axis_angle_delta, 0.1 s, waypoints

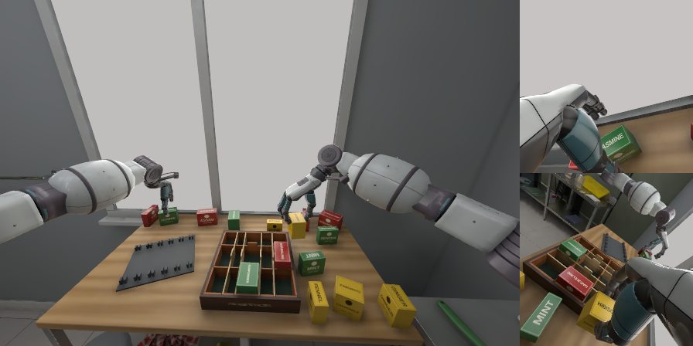R 787 -115 1064, 1 0 -100, -11 99 0, 46, tips 22 24 153, 30 90 154, 6 91 154. L 956 485 1011, -1 1 -100, -93 -36 0, 104, tips 22 4 153, 30 -120 155, 6 -121 155. Base. Head 2 20. Camera 225 3 1443, 94 4 -34, 4 -100 0

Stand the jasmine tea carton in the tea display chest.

right position: -0.2 4.1 1.3; rotation: 0.20 0.05 -0.98 0.8; gripper: 3.3; thumb: 0.1 1.6 -0.3; index: 0.0 -1.0 -0.2; middle: 0.0 -0.6 -0.1
left position: 0.1 0.1 0.0; gripper: 10.4; thumb: 0.0 0.1 0.0; index: 0.0 -0.1 0.0; middle: 0.0 0.0 0.0
base: -0.1 0.0 0.0
